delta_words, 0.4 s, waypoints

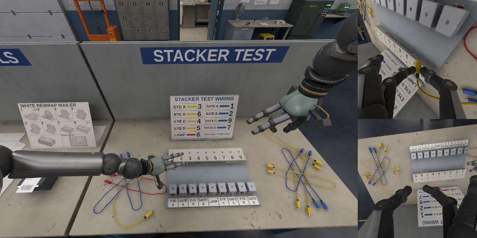R 345 355 307, 0 100 0, -100 0 0, 23, tips 0 -21 145, 23 103 129, 0 19 146, -23 103 129. L -43 672 328, 58 72 39, -74 66 -13, 7, tips 0 14 144, 23 -78 145, 0 -10 146, -23 -87 141. Base. Head 0 45. Camera 792, 0 71 70, 100 0 0

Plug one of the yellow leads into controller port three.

R right 0 open 1t500500499i500500500m500500500r500500500 L right 37 up 9 away 41 tipaway 18 cw 14 tipleft 10 close 7t500484493i500500500m500524488r500500500 B500500500
